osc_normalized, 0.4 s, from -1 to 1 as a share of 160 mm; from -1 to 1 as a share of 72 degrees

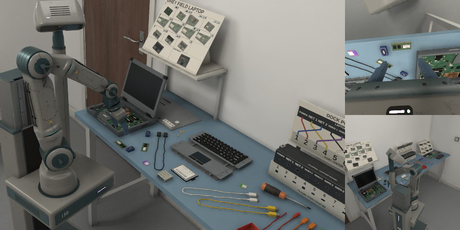R 96 327 90, 7 30 -95, -97 24 0, 78. Base. Camera 1124 -801 1013, -49 73 -48, 80 59 8

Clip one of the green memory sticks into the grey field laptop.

[0.000, 0.002, -0.229, 0.000, 0.000, 0.000, -0.42, 0.000, 0.000, 0.000]
